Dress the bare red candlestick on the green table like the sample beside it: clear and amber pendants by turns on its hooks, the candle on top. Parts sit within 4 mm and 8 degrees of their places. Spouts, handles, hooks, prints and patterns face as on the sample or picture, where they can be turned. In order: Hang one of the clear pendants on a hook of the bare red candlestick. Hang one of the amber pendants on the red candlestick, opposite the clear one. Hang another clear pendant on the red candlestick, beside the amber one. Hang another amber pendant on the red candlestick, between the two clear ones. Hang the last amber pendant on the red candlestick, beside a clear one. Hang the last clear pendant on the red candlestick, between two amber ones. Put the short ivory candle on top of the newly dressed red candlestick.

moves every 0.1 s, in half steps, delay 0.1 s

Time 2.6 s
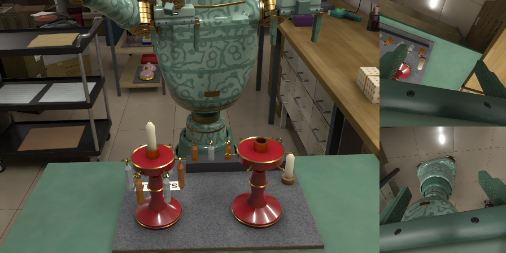C529 R488588519500600501401501485110e418543535 L572583514501600500599499514110e622543563

hold
B501500499
B503498495
R500500500 L500500500 B507496489
B511495483
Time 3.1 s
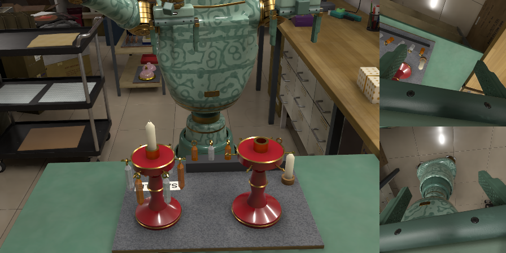C529 R487588519500600501401500486110e417543535 L571583513501600500599499514110e622543561

B514493479
B517491474
B519490470
B521489466
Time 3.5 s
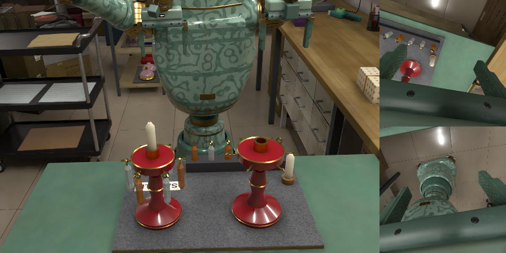C529 R478588514500600501400500493110e410543534 L561583502501600500600499507110e616543549

B523488464
B525487461
B526486460
B526486459
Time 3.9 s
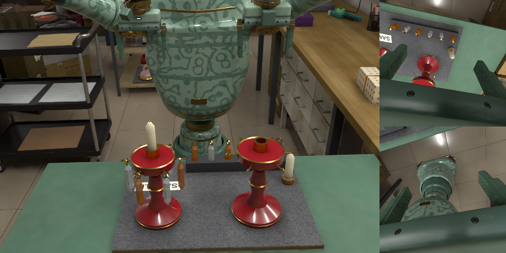C529 R463588508501600501400501504110e398543535 L544583487501600500600499496110e605543529

B526486460
R500498503 L500498503 B526486461
B525487462
B523488464
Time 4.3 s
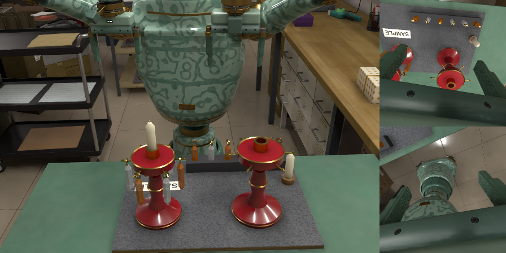C529 R445588503501600501401501515110e385543538 L524583473501600500599499485110e589543507

B520489468
B518490471
B516492476
B513494481
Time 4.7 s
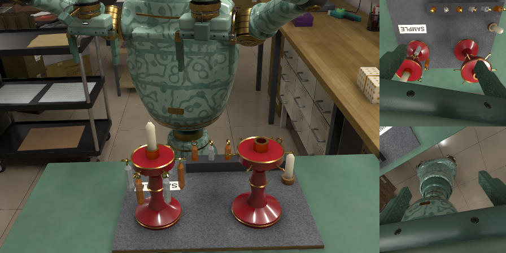C529 R431588500501600501403501524110e374543541 L507583463501600500597499476110e574543490

B509495486
B505497491
hold
hold
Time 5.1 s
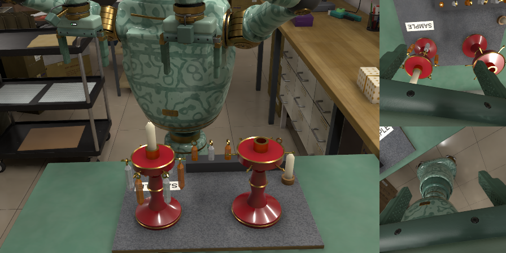C529 R426588500501600501404501528110e369543543 L500583460501600500596499472110e567543483

hold
hold
hold
L502508506500504500460
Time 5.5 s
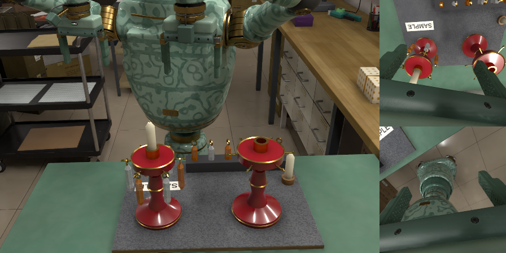C529 R426588500501600501404501528110e369543543 L500583460501600500596499472110e567543483

L506518511500510500460
L511538517500520500460
L515552522500528500460
L516562526500532500467
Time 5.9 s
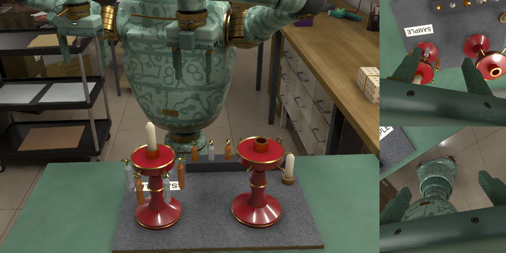C529 R426588500501600501404501528110e369543543 L501587462501600500594499465067e569546483

L517566528500534500500
L518570529500536500500
L518570529500536500500
L517570528500536500500
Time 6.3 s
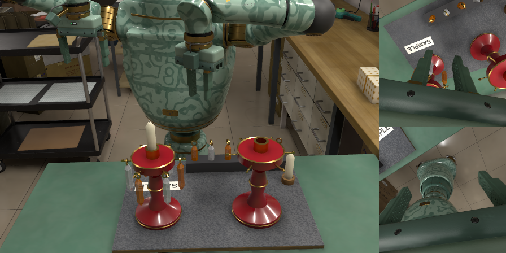C529 R426588500501600501404501528110e369543543 L505601467501600500582499443034e575556481

L516568526500536500500
L516572526500536500500
L514572524500536500500
L515572522500536500500e518562501
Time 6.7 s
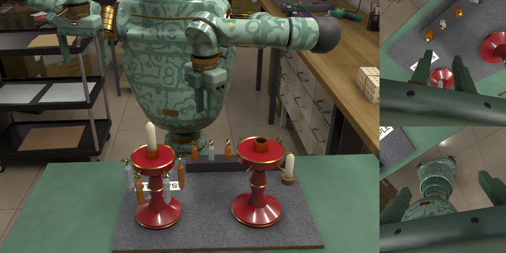C529 R426588500501600501404501528110e369543543 L508618473500600499562499422034e580567480

L512570518500534500500
L508564514500530500500
L505550509500524500500
L502534506500516500500
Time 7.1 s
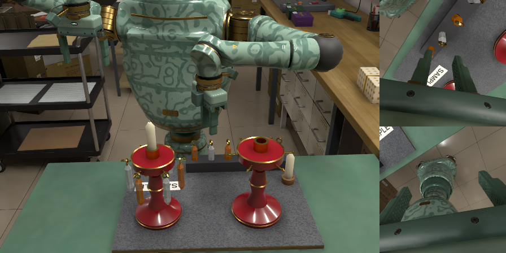C529 R426588500501600501404501528110e369543543 L510630476500600500544500410034e583579480

L501518502500508500500
L500508500500504500500
hold
hold
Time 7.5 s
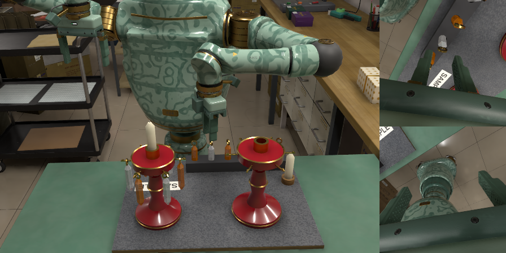C529 R426588500501600501404501528110e369543543 L511636477500600500536500407034e583582481

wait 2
L501512502
L501528502500502500500
L502538503500504500500
L502540503
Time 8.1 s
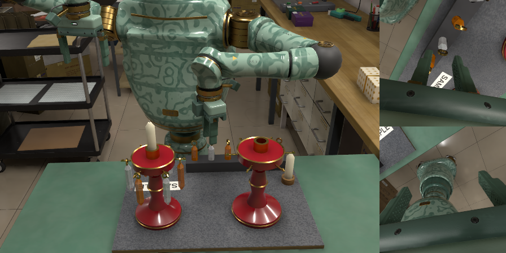C529 R426588500501600501404501528110e369543543 L511638477500600500535500406034e583584481

L501534502
L500526500
L498518501
L500510503
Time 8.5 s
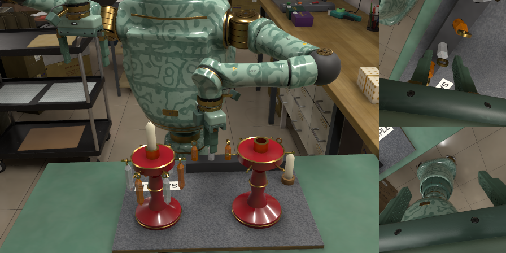C529 R426588500501600501404501528110e369543543 L511646477500600500534500406034e583589481

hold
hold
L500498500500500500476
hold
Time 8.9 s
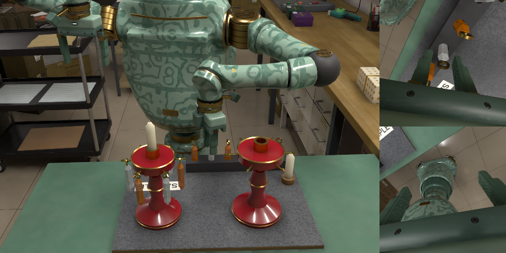C529 R426588500501600501404501528110e369543543 L511647477500600500534500406034e583590481

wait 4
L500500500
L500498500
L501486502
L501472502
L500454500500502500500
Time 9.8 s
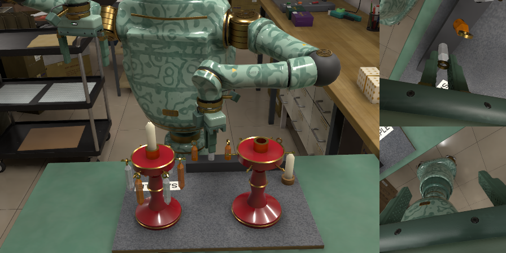C529 R426588500501600501404501528110e369543543 L511646477500600500534500406017e583589481

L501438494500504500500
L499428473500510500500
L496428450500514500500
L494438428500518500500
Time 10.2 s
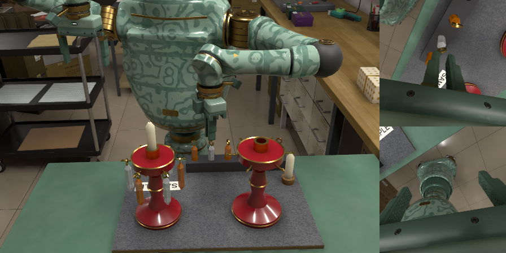C529 R426588500501600501404501528110e369543543 L511634475500600500531500405009e583582481

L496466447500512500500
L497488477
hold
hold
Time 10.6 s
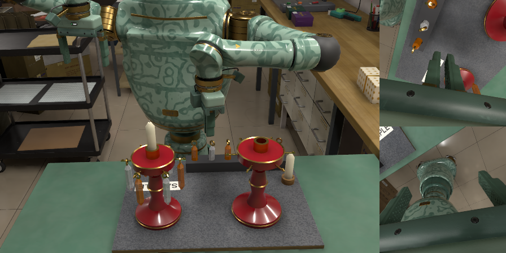C529 R426588500501600501404501528110e369543543 L510626464500600500523500403009e581578479

L501500507500496500524
L502502512500490500500
L503504520500480500500
L505508529500470500500
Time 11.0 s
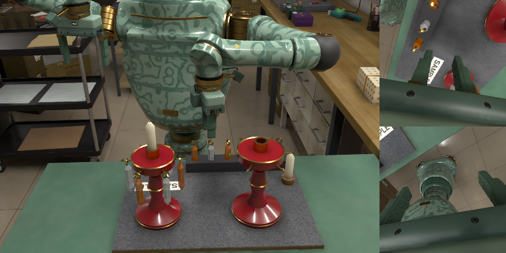C529 R426588500501600501404501528110e369543543 L510626465500600500526500403033e581578479

L507512535500464500500
L506516536500464500500
L505520532501464502500
L504524527501464502500
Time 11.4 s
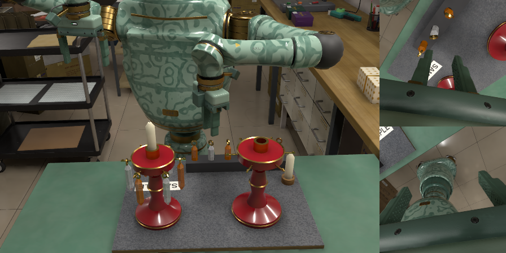C529 R426588500501600501404501528110e369543543 L511629472500600500548500412033e583577481

L503526520502468499500
L501524514502474499500
L501516507500484500500
L500508503500490500500
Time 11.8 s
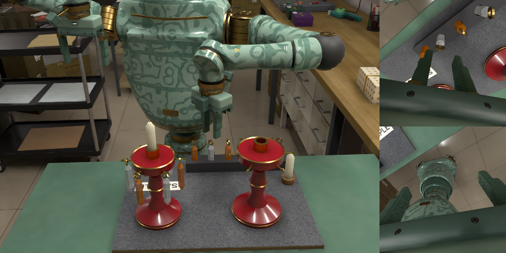C529 R426588500501600501404501528110e369543543 L512633476500600500565500424033e584578481

hold
L500500500
hold
hold
